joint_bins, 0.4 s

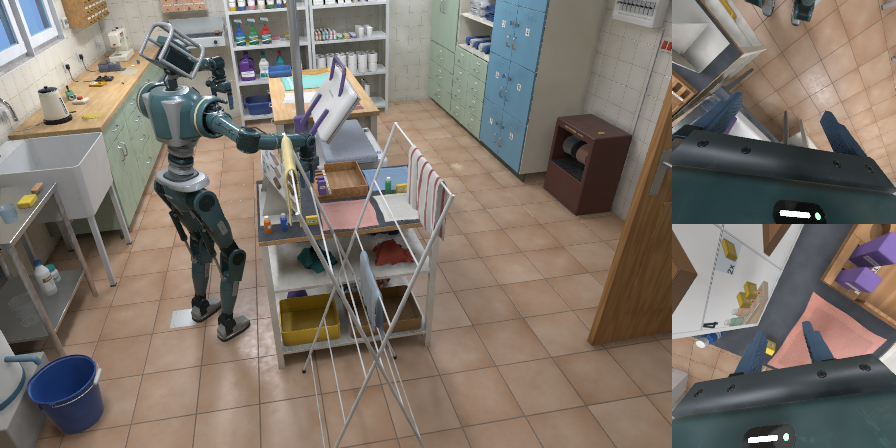R joints 94 108 -110 104 -92 74 87, 258 -551 155, 0 7 -100, 100 -1 0, 50. L joints 108 32 -83 117 -69 98 -93, 343 83 384, 0 0 -100, 0 100 0, 110. Torso joints 486. Base. Camera -1151 -1913 1134, 65 55 -52, 63 -78 -4

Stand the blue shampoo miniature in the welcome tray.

131 147 127 134 127 126 169 117 128 128 128 128 128 128 128 255 128 128 128 128
